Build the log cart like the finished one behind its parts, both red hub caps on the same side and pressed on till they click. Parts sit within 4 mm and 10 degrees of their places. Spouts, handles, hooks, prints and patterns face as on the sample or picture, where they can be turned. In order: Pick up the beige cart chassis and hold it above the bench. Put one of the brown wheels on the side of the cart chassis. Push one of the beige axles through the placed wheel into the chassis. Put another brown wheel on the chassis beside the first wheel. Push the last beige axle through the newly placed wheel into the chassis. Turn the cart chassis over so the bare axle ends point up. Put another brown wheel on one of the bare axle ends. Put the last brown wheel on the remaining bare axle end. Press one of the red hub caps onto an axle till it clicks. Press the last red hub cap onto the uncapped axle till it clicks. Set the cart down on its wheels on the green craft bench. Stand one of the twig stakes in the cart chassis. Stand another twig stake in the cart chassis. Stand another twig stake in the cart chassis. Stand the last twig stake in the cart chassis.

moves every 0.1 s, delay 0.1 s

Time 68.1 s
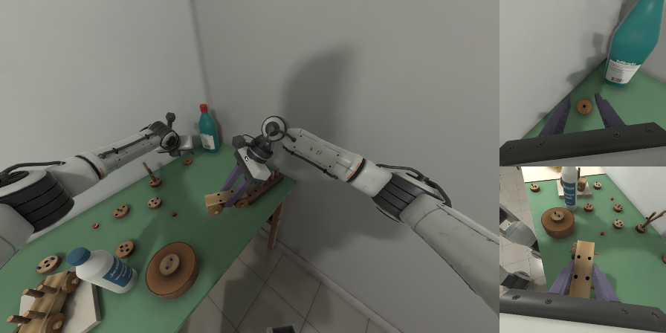C544 R484613326448582478459499591043e580570297 L430623398488577563598500519060e416558285 E494543

R491508499504483497500
R492509499504482497500
R493509500503482498500
R494510500502483498500
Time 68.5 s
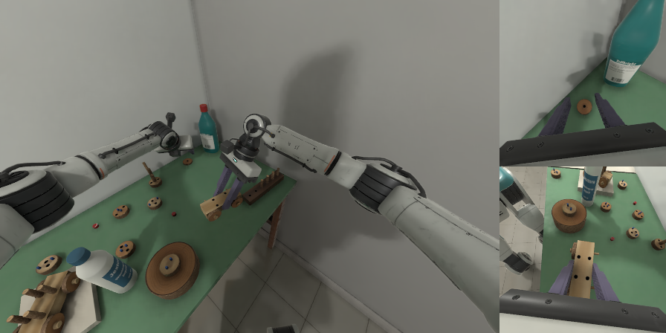C544 R480617325459586470436496577043e567566300 L430623398488577563598500519060e416558285 E494543

R496512499502485498500
R498514499502487499500
R499516500501491499500
R499516500501495499500
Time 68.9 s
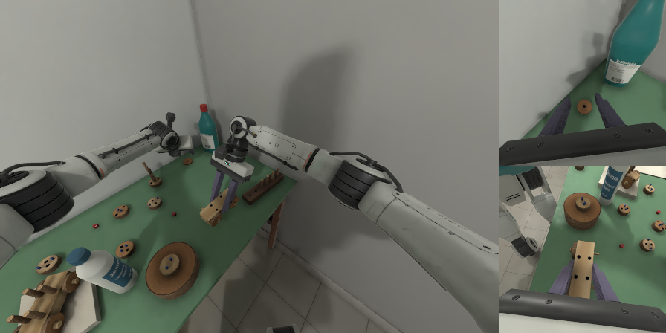C544 R479622325469588464419496559043e556564300 L430623398488577563598500519060e416558285 E494543

R500512500501497500500
R500508500
hold
R500501500
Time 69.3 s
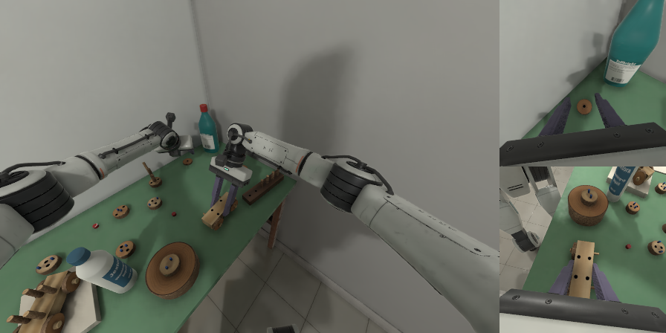C544 R478628325471588463416496555043e553565299 L430623398488577563598500519060e416558285 E494543

hold
hold
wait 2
R500501500
R500503500
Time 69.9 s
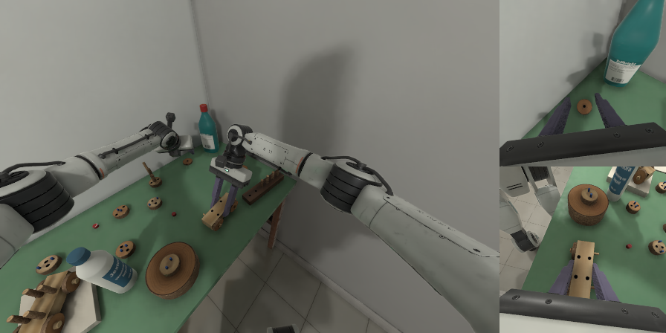C544 R478628325471588463416496555043e553565299 L430623398488577563598500519060e416558285 E494543

R500504500
R500503500
R500503500
R500504500
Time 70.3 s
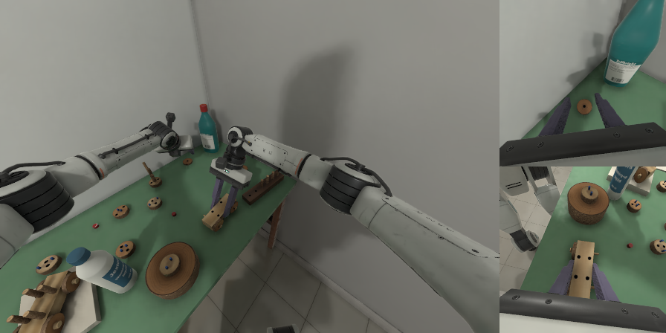C544 R478630325471588463416496555043e553566299 L430623398488577563598500519060e416558285 E494543

hold
R500499500
hold
R501500500500500500500
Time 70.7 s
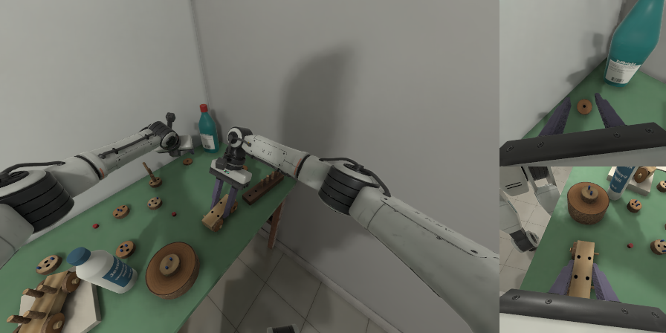C544 R478630325471588463416496555043e552566299 L430623398488577563598500519060e416558285 E494543

hold
R500500500
hold
hold
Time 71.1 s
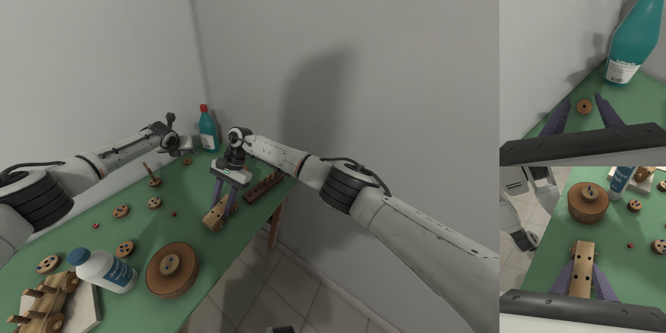C544 R478630325471588462416496555043e552566299 L430623398488577563598500519060e416558285 E494543

hold
hold
R500500500502500502500
R501500500503500505500
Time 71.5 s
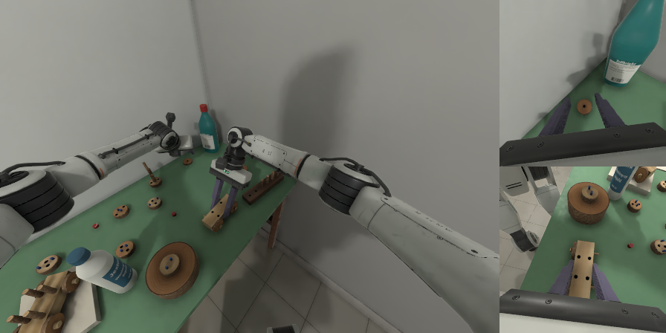C544 R478630325471588462416496555043e552566299 L430623398488577563598500519060e416558285 E494543

R503499499505500509500
R503498498508500511500
R504498497509500513500
R504498497509500514500
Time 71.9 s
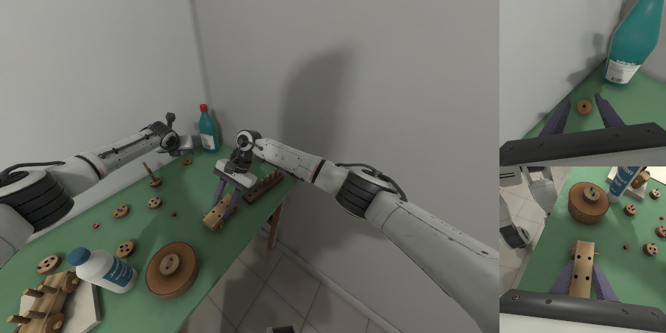C544 R479629324461587470418482554043e564571298 L430623398488577563598500518060e416558285 E494543

R505499498509500514500
R504499497509500514500
R504499497509499514500
R504499497509499514500
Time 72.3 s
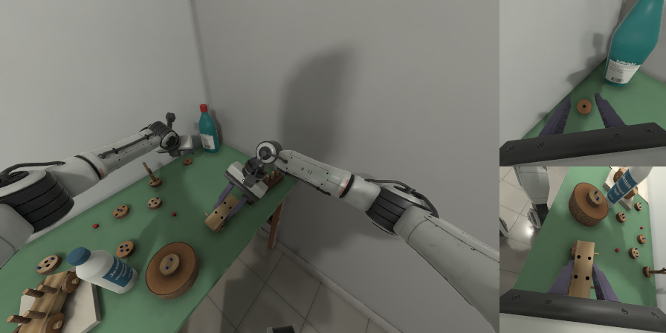C544 R481628323442580481425457550043e581578293 L430623399488577563598500518060e416558285 E494543

R504500497509500514500
R505500497509500514500
R505500497509500514500
R504501497509500514500
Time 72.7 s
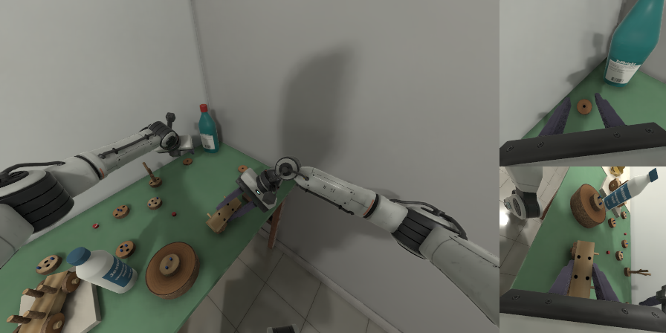C544 R483627322427567491436436542043e593585284 L430623398488577563598500518060e416558285 E494543

R504501497509500513500
R505501497509500513500
R504501497509500513500
R504501498508500512500
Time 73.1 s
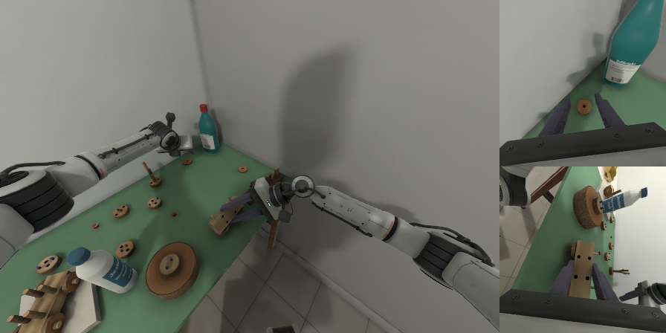C544 R485627320414551500452419532043e601591273 L430623398488577563598500518060e416558285 E494543

R503501498506500509500
R502501499504500505500
R501501500502500502500
hold
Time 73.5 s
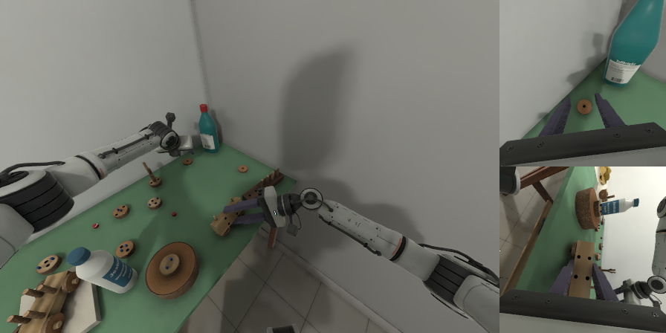C544 R486627320407538504464410524043e603596265 L430623398488577563598500518060e416558285 E494543

hold
L500504500
L500508500
L500514500
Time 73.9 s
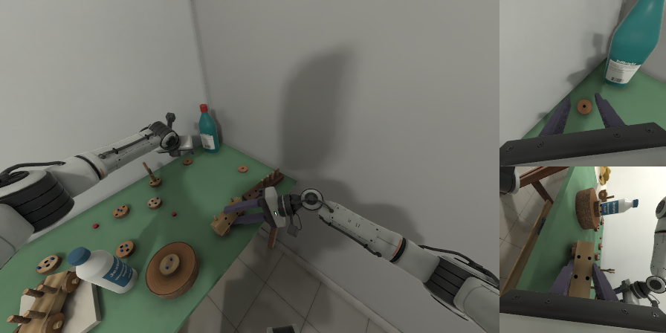C544 R486627320407537504465409523043e603596265 L430623399488577563598500519060e417558285 E494543

L500518500
L500519500
L500517500
L500511501
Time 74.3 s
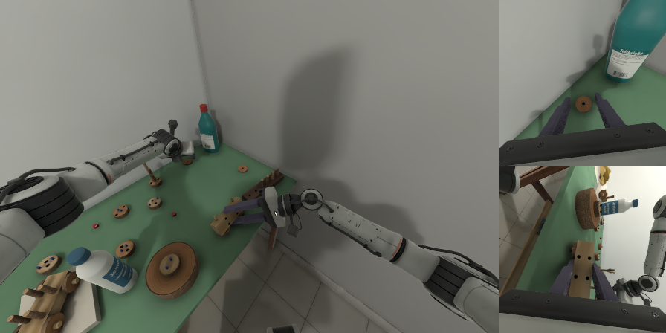C544 R486627320407537504465409523043e603596265 L430630398488577563598500519060e419561285 E494543

L499506501
L500503500
hold
hold
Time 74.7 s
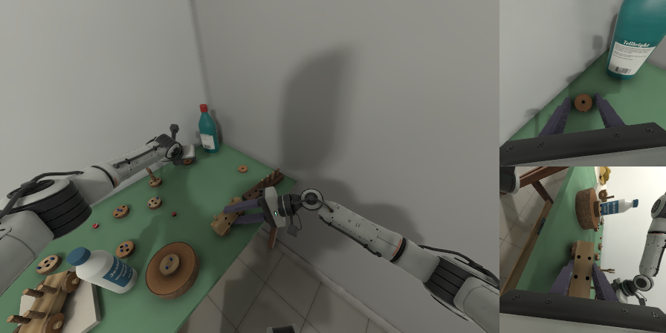C544 R486627320407537504465409523043e603596265 L429634399488577563598500519060e421563285 E494543

hold
L500500500500500500460
L500500500500500500460
L500500500500500500460
hold
L500500500500500500460
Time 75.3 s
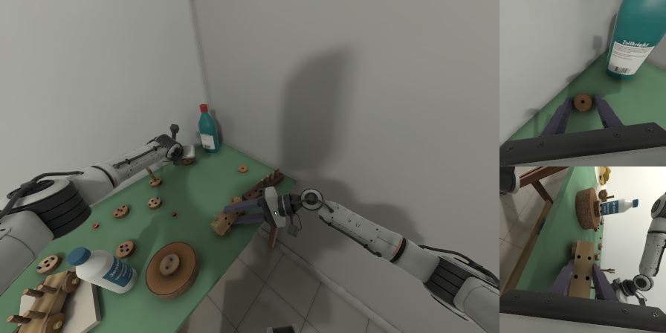C544 R486627320407537504465409523043e603596265 L430634399488577563598500519045e421563285 E494543

L500500500500500500490
L499498500500500500490
L499495500500500500490
L501490498
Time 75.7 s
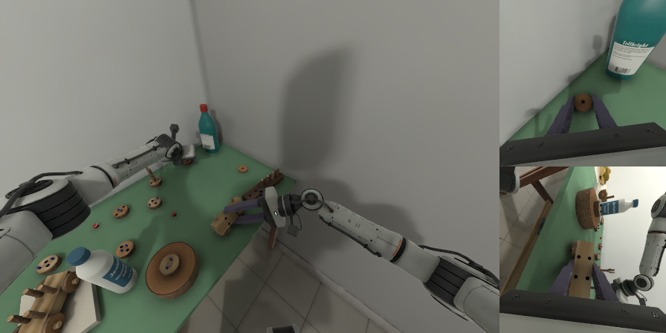C544 R486627320407537504465409523043e603596265 L429633398488577563598500518043e421563285 E494543

L504485493499500499500
L508482485498501498500
L514481476498503496500
L519482466498503495500
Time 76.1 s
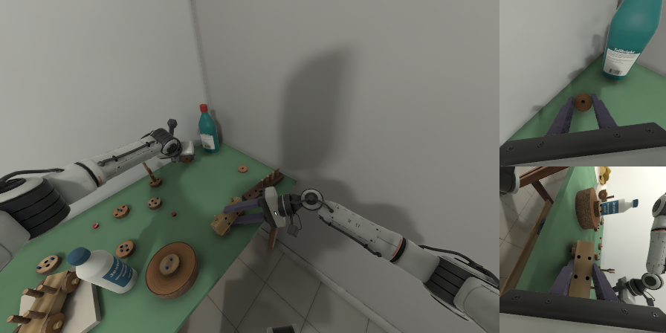C544 R486627320407537504465409523043e603596265 L432626394491578562598498517043e414560283 E494543

L523484459497503494500
L525486455496504493500e470491482
L526487453495505493500
L526488453495505493500
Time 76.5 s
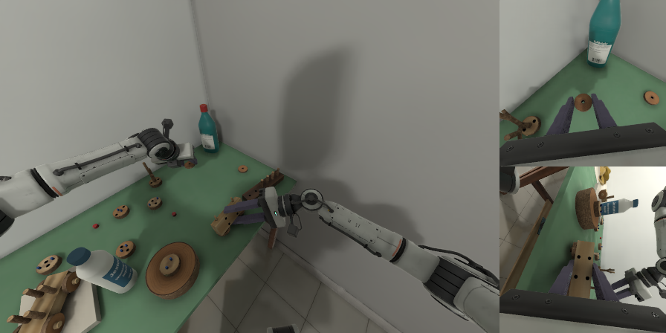C544 R486627320407537504465409523043e603596265 L442619375501580560599490512043e399557276 E494543

L527489452496504493500
L527492451496504493500
L527493452496504493500
L528494452496504493500
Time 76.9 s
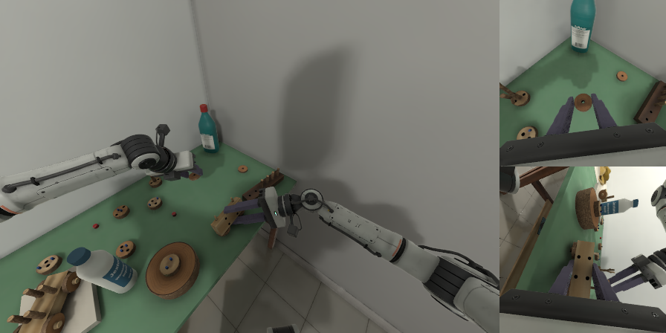C544 R486627320407537504465409523043e603596265 L454614354513582555598480507043e390555268 E494543

L528495451496505493500
L528497451496505493500
L528499451495504493500
L526502455496504494500
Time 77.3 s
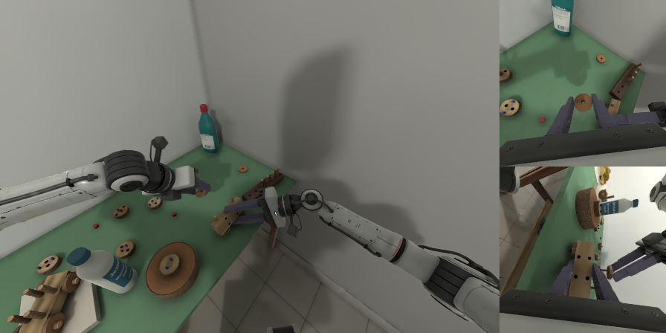C544 R486627320407537504465409523043e603596265 L466612333525583550596471502043e385556261 E494543

L523504463497504495500
L517506473497503496500
L511505484498501497500
L506504493
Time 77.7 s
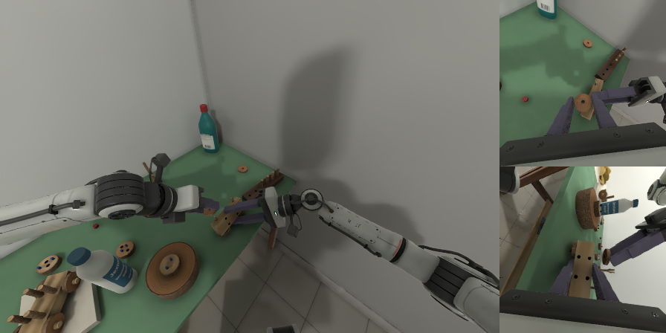C544 R486627320407537504465409523043e603596265 L474614318532583545593464499043e383558259 E494543

L502502498
hold
hold
L500501501
L502503501
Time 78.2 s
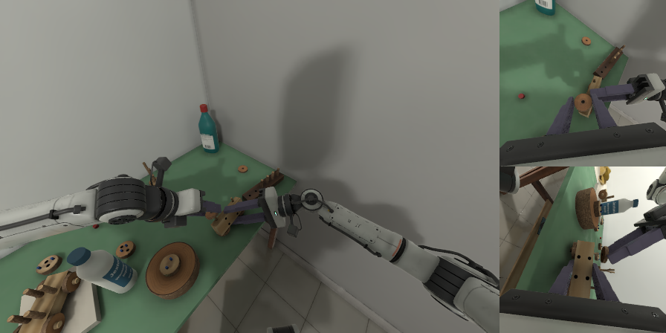C544 R486627320407537504465409523043e603596265 L475614317533583545593463499043e384559258 E494543

L503504500
L502505500
L501505499
L502505499e501499502
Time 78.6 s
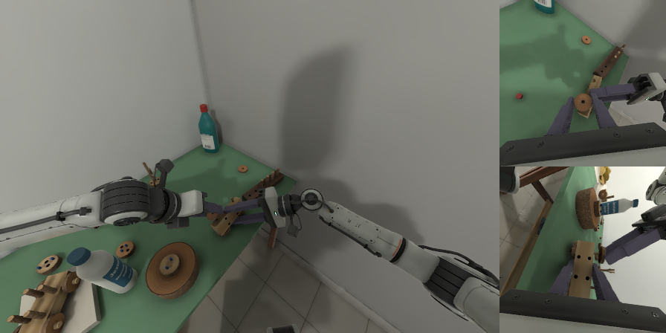C544 R486627320407537504465409523043e603596265 L476616317533583545593463499043e384560259 E494543

L502505498
L502505498
L502507499
L502505500
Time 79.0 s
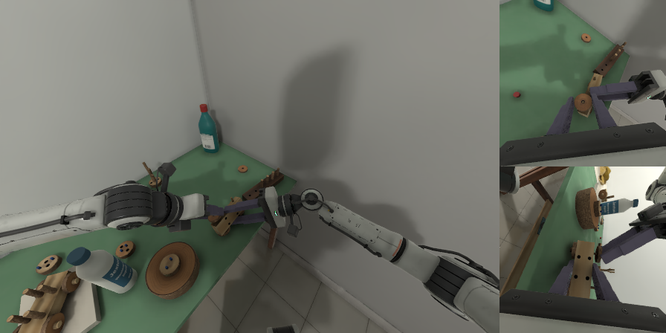C544 R486627320407537504465409523043e603596265 L477618316533583545593463499043e385560259 E494543

L502504499
L502505499
L502504499500501500500
hold
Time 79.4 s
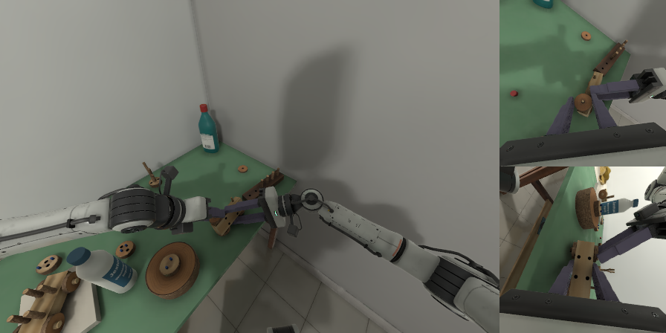C544 R486627320407537505465409523043e603596265 L478620316533583545593463499043e385561260 E494543

hold
L500500500500500500515
L499499501
L498496502
L498493504
L498490512501501501500
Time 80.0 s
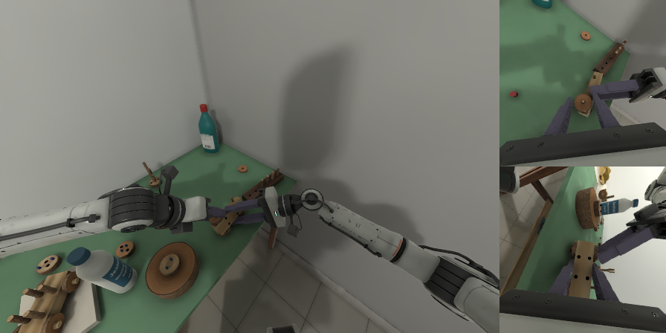C544 R486627320407537505465409523043e603596265 L478620316533583545593464498058e385561260 E494543

L500487522502502503500
L505489534504503505500
L510493543505505506500
L513498548506506506500
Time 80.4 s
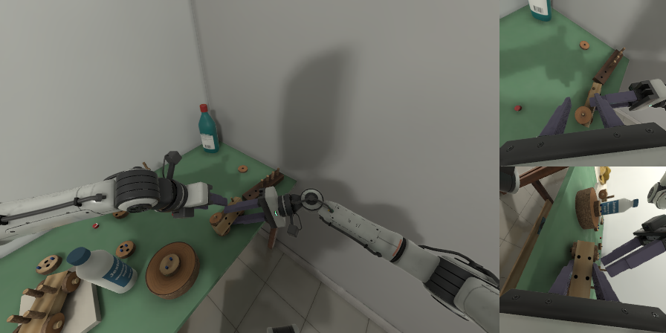C544 R486627320407537505465409523043e603596265 L478615326531583547594468495058e388558265 E494543

L515501551507506507503
L516503552507505507500
L516504552507505507500
L516506552507506507500
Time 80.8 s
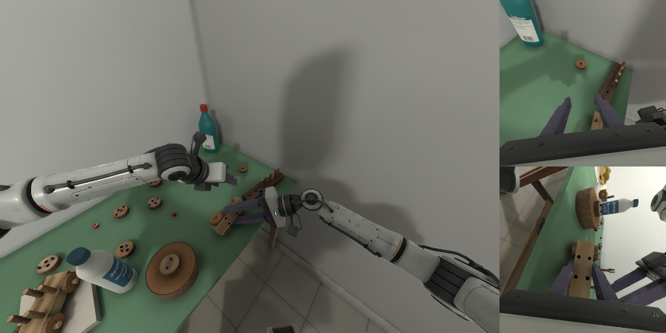C544 R486627320407537505465409523043e603596265 L485615348527582551596478484058e401558276 E494543

L517506552507506507500
L517507551507506507500
L516509549507506506500
L513510541506505505500
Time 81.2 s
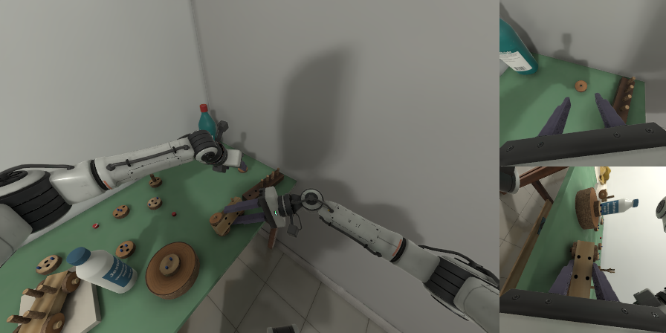C544 R486627320407537505465409523043e603596265 L492617371523579556596491473061e418557286 E494543

L510511532505503505500
L506509520504502503500
L503507509
L500505503
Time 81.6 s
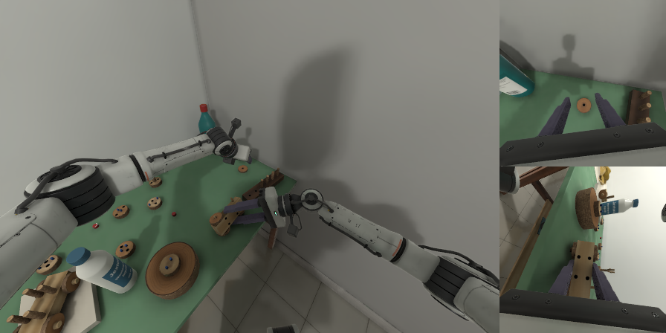C544 R486627320407537504465409523043e603596265 L497621385521577560594499467061e432559289 E494543

L500502501
hold
hold
L500504500
L500508500
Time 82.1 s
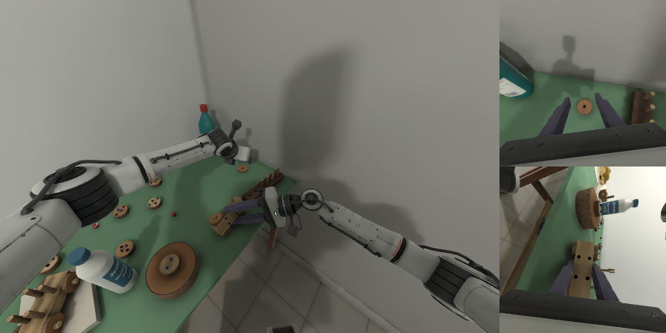C544 R486627320407537504465409523043e603596265 L497622386521576561594500467061e433559289 E494543

L500514500
L500518500
L500520500
L501517500
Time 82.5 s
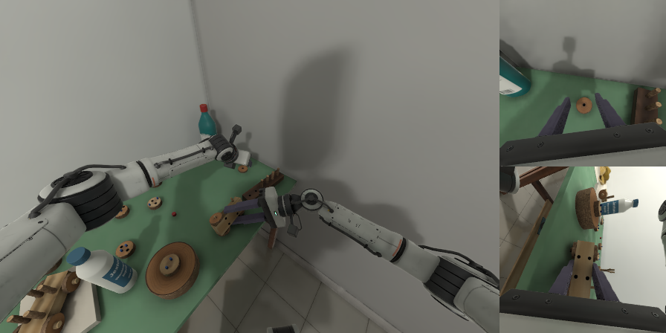C544 R486627320407537504465409523043e603596265 L497628386521577561594500467061e435562289 E494543

L501512500
L500507500
L499503500500500501500
hold
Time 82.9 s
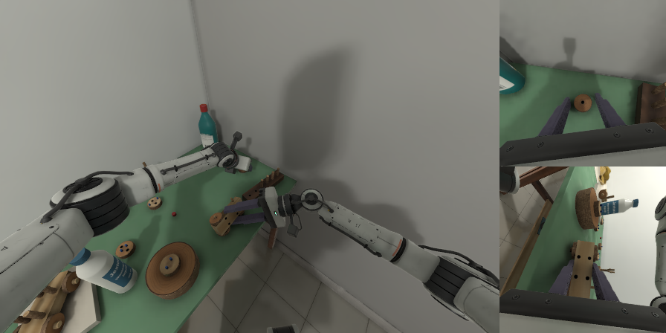C544 R486627320407537504465409523043e603596265 L497634386521576561594500467061e437565288 E494543

hold
hold
L500499501500500500460
L500500501500500500460
L500500500500500500460
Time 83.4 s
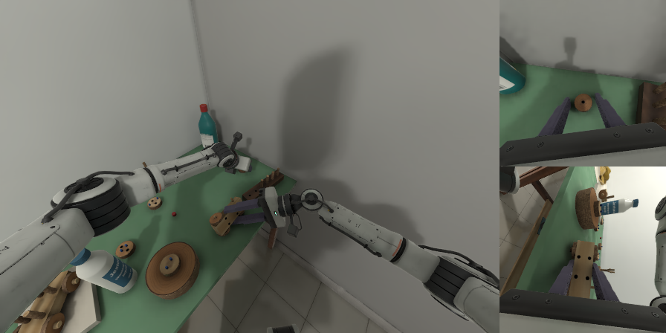C544 R486627320407537504465409523043e603596265 L497634386521577561594500467061e437565288 E494543

L500500499500500500460
L500500500500500500490
L500500500500500500490
L500499500500500500490
L500496500
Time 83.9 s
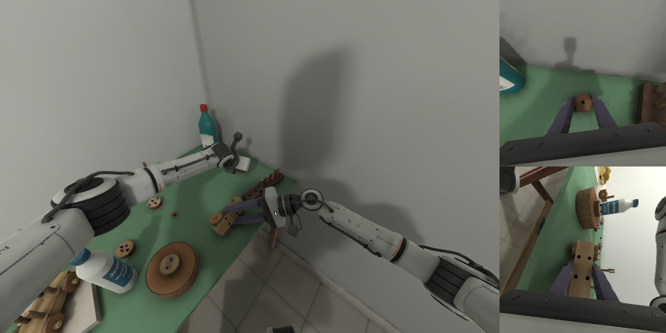C544 R486627320407537504465409523043e603596265 L497634386521577561594500467043e437565288 E494543

L499489499499499499500
L499482497499498498500
L498475493497496497500
L497469486495493496500e483481502
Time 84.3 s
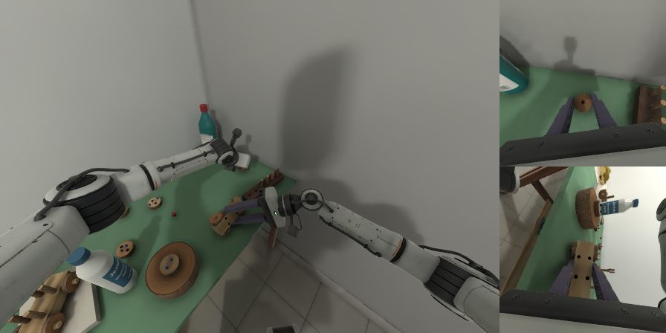C544 R486627320407537504465409523043e603596265 L497629385521577561595499469043e435563288 E494543

L494467478494491495500
L492470469493489495500
L490475462492488494500
L490481457491488493500
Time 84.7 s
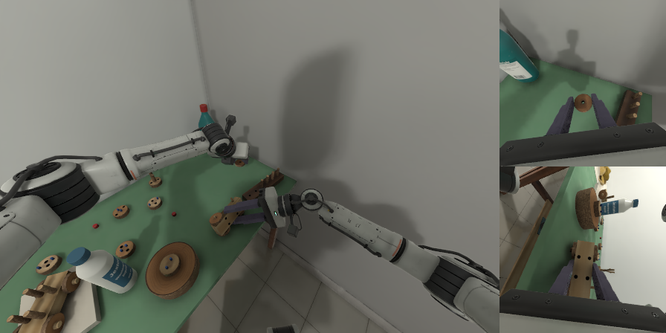C544 R486627320407537504465409523043e603596265 L494615376519580557598490482043e425556288 E494543

L489487454491488493500
L489493452492488494500
L489499452492488494500
L491505453491488493500
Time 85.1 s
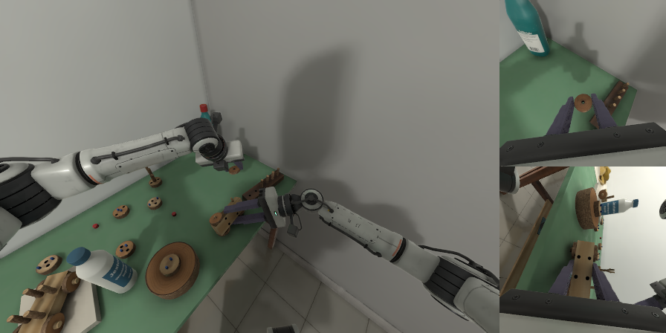C544 R486627320407537504465409523043e603596265 L490609356517584551598479502043e413554284 E494543

L493510458492489494500
L496513466493491495500
L498513477495494497500
L500510487497497498500
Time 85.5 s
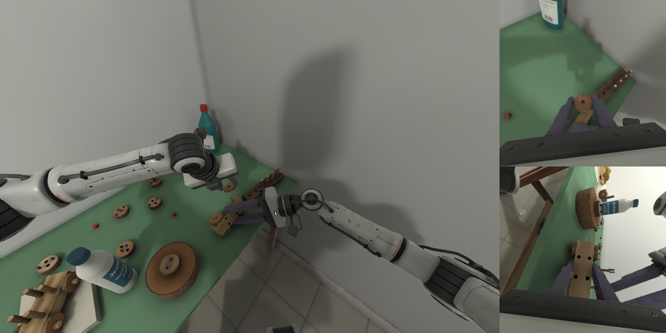C544 R486627320407537504465409523043e603596265 L486612338517588545594471520043e405557279 E494543

L501506494
hold
hold
hold
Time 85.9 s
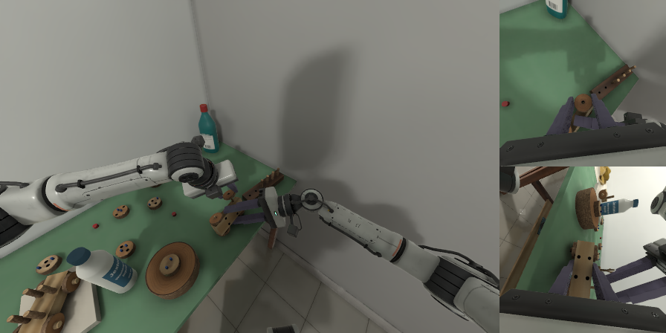C544 R486627320407537504465409523043e603596265 L487614334518589543592470524043e404559278 E494543

L500501501
L501503501
L502505500
L503505499
L502505499
